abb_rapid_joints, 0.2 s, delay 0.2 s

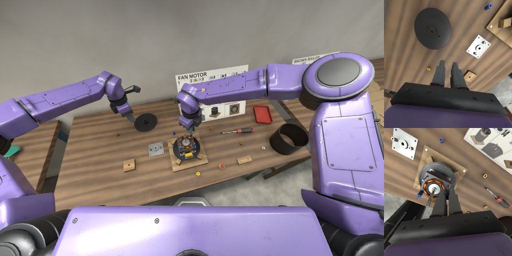R joints 115 11 58 97 93 74 0, 451 5 181, 0 -1 -100, 80 -61 0, 11. L joints 104 58 65 97 70 90 -46, 525 306 172, 0 -1 -100, -83 -56 0, 18. Torso joints 831. Base. Head 0 57. Camera 119 0 713, 54 0 -84, 0 -100 0
T_ROB_R: MoveAbsJ [114.5,10.8,58.3,97.0,92.6,74.4,0.1], vmax, fine, tool0;
T_ROB_R: g_MoveTo 10.9;
T_ROB_L: MoveAbsJ [104.0,57.8,64.9,96.5,69.6,90.5,-46.2], vmax, fine, tool0;
T_ROB_L: g_MoveTo 17.8;
Set_torso [831.2];
Set_base [0.0,0.0,0.0];
Set_head [0.1,57.4];

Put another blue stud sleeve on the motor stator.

T_ROB_R: MoveAbsJ [113.4,10.4,57.9,96.8,92.0,73.2,0.9], vmax, fine, tool0;
T_ROB_R: g_MoveTo 0.4;
T_ROB_L: MoveAbsJ [104.1,57.9,64.9,96.6,69.6,90.5,-46.2], vmax, fine, tool0;
Set_base [0.1,0.0,0.0];
Set_head [0.1,57.2];
